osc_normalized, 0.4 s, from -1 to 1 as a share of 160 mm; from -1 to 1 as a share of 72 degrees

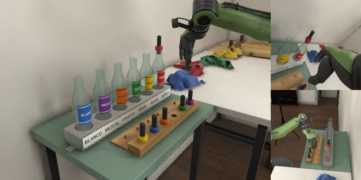R 394 -441 1012, 4 -11 -99, 29 -95 12, 64, tips 15 7 124, 21 86 126, 4 86 125, -13 86 122. Base. Camera 330 396 1237, 27 -88 -38, -96 -29 -1

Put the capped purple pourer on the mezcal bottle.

[-0.145, 0.080, -0.400, 0.069, 0.021, -0.020, -0.32, 0.000, 0.000, 0.000, 0.000, 0.000, 0.000, 0.000, 0.000, 0.000, 0.000, 0.000, 0.000, 0.000, 0.000, 0.000]
